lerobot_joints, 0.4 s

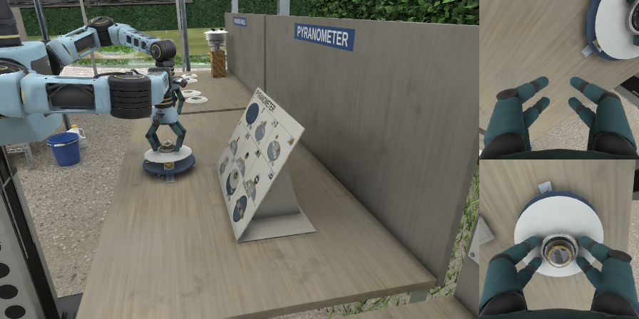R joints 85 15 -92 93 -95 87 99, 426 17 86, -2 0 -100, -94 34 2, 56, tips 19 -36 131, 19 37 131, -19 36 131, -19 -36 131. L joints 117 48 -119 107 -75 77 -87, 463 201 148, 0 0 -100, -76 -65 0, 30, tips 19 24 131, 19 -23 131, -19 -23 131, -19 23 131. Torso joints 723. Base. Camera 369 -1072 498, 25 88 -41, 96 -28 -3
{"right_j1.pos": 84.7, "right_j2.pos": 14.5, "right_j3.pos": -91.8, "right_j4.pos": 93.3, "right_j5.pos": -94.5, "right_j6.pos": 87.0, "right_j7.pos": 99.1, "right_grip.pos": 51, "right_thumb_x.pos": 18.8, "right_thumb_y.pos": -36.1, "right_thumb_z.pos": 130.9, "right_index_x.pos": 18.6, "right_index_y.pos": 36.6, "right_index_z.pos": 130.8, "right_middle_x.pos": -18.6, "right_middle_y.pos": 35.8, "right_middle_z.pos": 131.0, "right_ring_x.pos": -18.6, "right_ring_y.pos": -36.3, "right_ring_z.pos": 130.6, "left_j1.pos": 116.6, "left_j2.pos": 47.6, "left_j3.pos": -118.7, "left_j4.pos": 106.7, "left_j5.pos": -75.4, "left_j6.pos": 77.1, "left_j7.pos": -86.5, "left_grip.pos": 27, "left_thumb_x.pos": 18.7, "left_thumb_y.pos": 23.5, "left_thumb_z.pos": 130.6, "left_index_x.pos": 18.6, "left_index_y.pos": -23.1, "left_index_z.pos": 130.7, "left_middle_x.pos": -18.6, "left_middle_y.pos": -23.1, "left_middle_z.pos": 131.2, "left_ring_x.pos": -18.6, "left_ring_y.pos": 23.0, "left_ring_z.pos": 131.2, "t1.pos": 722.7, "forward.pos": 0.0, "left.pos": 0.0, "turn_left.pos": 0.0}

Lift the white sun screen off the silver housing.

{"right_j1.pos": 88.0, "right_j2.pos": 14.6, "right_j3.pos": -88.8, "right_j4.pos": 93.8, "right_j5.pos": -91.1, "right_j6.pos": 90.7, "right_j7.pos": 99.3, "right_grip.pos": 50, "right_thumb_x.pos": 18.7, "right_thumb_y.pos": -35.9, "right_thumb_z.pos": 131.2, "right_index_x.pos": 18.6, "right_index_y.pos": 36.1, "right_index_z.pos": 130.8, "right_middle_x.pos": -18.6, "right_middle_y.pos": 35.8, "right_middle_z.pos": 131.0, "right_ring_x.pos": -18.6, "right_ring_y.pos": -37.3, "right_ring_z.pos": 130.6, "left_j1.pos": 116.6, "left_j2.pos": 47.6, "left_j3.pos": -118.7, "left_j4.pos": 106.8, "left_j5.pos": -75.4, "left_j6.pos": 77.1, "left_j7.pos": -86.5, "left_grip.pos": 27, "left_thumb_x.pos": 18.6, "left_thumb_y.pos": 22.8, "left_thumb_z.pos": 130.6, "left_index_x.pos": 18.6, "left_index_y.pos": -22.8, "left_index_z.pos": 130.7, "left_middle_x.pos": -18.6, "left_middle_y.pos": -23.4, "left_middle_z.pos": 131.3, "left_ring_x.pos": -18.6, "left_ring_y.pos": 23.4, "left_ring_z.pos": 131.2, "t1.pos": 722.6, "forward.pos": 0.0, "left.pos": 0.0, "turn_left.pos": 0.0}
